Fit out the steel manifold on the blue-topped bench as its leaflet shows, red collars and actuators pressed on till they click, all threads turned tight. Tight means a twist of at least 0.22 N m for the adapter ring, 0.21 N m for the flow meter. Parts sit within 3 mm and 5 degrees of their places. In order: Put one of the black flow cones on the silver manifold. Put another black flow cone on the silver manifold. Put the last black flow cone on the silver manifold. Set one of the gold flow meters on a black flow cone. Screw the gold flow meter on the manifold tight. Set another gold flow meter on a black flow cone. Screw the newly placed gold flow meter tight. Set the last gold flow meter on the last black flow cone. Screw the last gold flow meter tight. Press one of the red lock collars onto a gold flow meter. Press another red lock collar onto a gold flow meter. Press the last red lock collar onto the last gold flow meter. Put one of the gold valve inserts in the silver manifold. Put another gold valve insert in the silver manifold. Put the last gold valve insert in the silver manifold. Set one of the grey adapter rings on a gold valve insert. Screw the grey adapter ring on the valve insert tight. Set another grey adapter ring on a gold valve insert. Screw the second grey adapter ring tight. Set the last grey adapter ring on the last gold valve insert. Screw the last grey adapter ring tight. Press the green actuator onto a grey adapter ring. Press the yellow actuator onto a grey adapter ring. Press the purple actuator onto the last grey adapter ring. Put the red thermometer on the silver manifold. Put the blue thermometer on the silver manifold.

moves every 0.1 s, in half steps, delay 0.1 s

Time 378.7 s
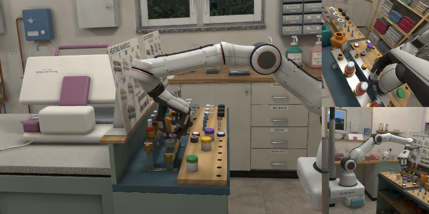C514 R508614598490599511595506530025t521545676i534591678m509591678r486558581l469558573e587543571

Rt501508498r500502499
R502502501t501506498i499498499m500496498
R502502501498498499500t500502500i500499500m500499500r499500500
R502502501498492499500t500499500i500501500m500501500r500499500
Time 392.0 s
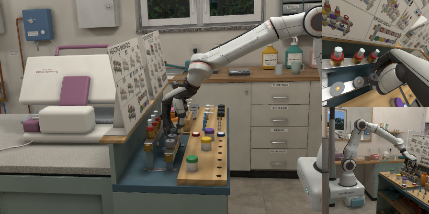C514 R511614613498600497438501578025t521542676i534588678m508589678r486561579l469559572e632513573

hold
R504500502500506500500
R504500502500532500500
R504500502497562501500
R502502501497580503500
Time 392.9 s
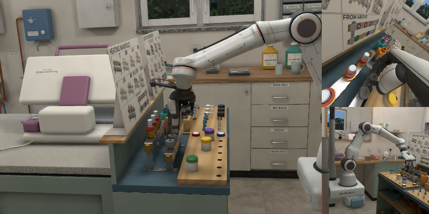C514 R511614613491600499515502599026t521542676i534588678m508589678r486561579l469559572e614521572

R503502497498590504500
R503502497500588504500
R503502497498586504500
R502502496497582501500
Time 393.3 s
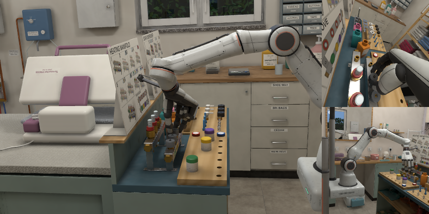C514 R511614613487599507573505568026t521542676i534588678m508589677r486561579l469559572e597532574

R502504496497574501500
R502504496497544501500
R503502499497516501500
Rt500513496m500496499
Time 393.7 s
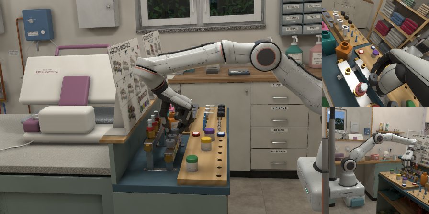C514 R511614613490599511595506531026t521542677i534588678m508589677r486561579l469559572e589540577

R502502496
Rt500511497i499496499m500497499
Rt500504500i500498500m500499500
R503502497498498499500t500499500i500501500m500501500
Rt500499500i500501500m500501500
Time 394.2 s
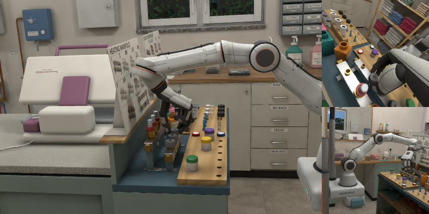C514 R511614613491599511595506531027t522540677i534588678m508589677r486561579l469559572e589541577

R501502498500492500500t500498500i500502500m500502500
R501498498500460500500i500502500m500502500
R503494499501428498500t500498500m500502500
R504490502501410498500t500499500
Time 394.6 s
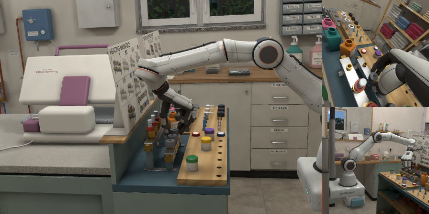C514 R511615613489599507582505556032t521538677i534592678m508591677r486561579l469559572e595534575

R501490503500402496500
R499490502500400494500i499500499
R499490502500402494500
R500492500500400496500
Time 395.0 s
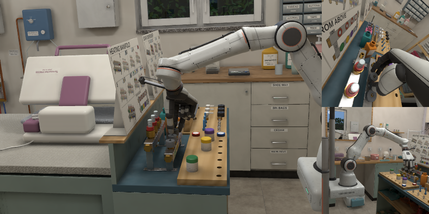C514 R510614613492600500531503595033t521538677i534592678m508592677r486561579l469559572e608524572

R502492501502402496500i500499500r501500500l499500500
R502494501503406499500t499500500
R502494501502412501500i500498500
R504494502501422503500i500498500r499500500l501500500
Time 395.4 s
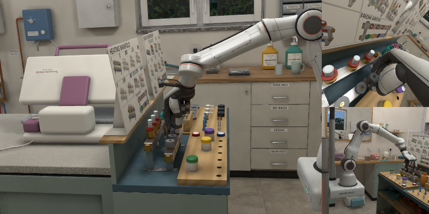C514 R511614613499600496452504588033t521538677i533592677m508593677r487561579l468559572e628515573

R504494502500436504500m500499500
R502496501498464504500
R502496501499488502500
Rm500499499
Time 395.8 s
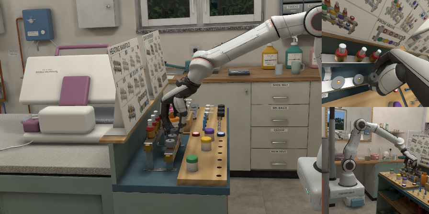C514 R511614613500600495428503569033t521538677i534592678m508592678r486561579l468559572e633513574

Rm500498499
R502496501499502502500t500503500i500501500m501500500r500496514l502496513
Rt501503499i500499500
R503498499500506500500t501512497i499495499m500496499r500498509l501498508
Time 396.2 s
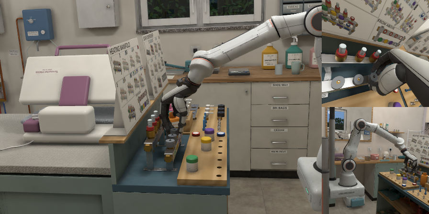C514 R511613613499600495429503570031t521540676i534592678m509593678r486557590l470555582e633513574

R503500499500524500500t502520495i499490498m499491497r500501497l500501497
R503500499500544500500t502524493i498488497m499488496r500500496l501501496
R503498499500562500500t502521494r500500496l501501496
R502500501500574500500i498488497m500488496r500501496l501501497
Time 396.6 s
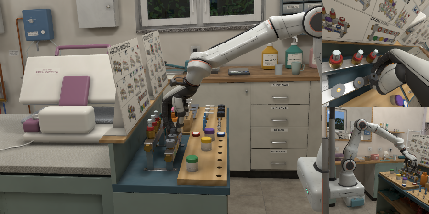C514 R511613613497600495453503588024t522546675i533590678m508592678r486557588l470556580e629514573

R502500501501580503500t502517495i499489497m500489496r500501496l500501497
R503500499501584503500t501515496i499490497m500491497r500501496l500501497
R503500499498584504500t501513496i499492497m500492497r499501496l500501497
R503500499498586504500t501511497i498493498m500493498r499501496l500501497
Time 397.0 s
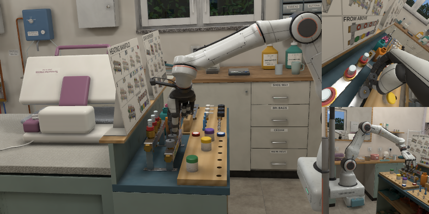C514 R510613613492600498506503600024t521545676i534589678m509591678r486558584l470558576e620518572

R503500499498586504500t501510498i499494499m500494498r499501497l500501497
R502502496498586504500i499495499r500502498l500501498
R502502496499582502500t501509498
R501502498499578502500t501508498i499495498m500495498r500502499
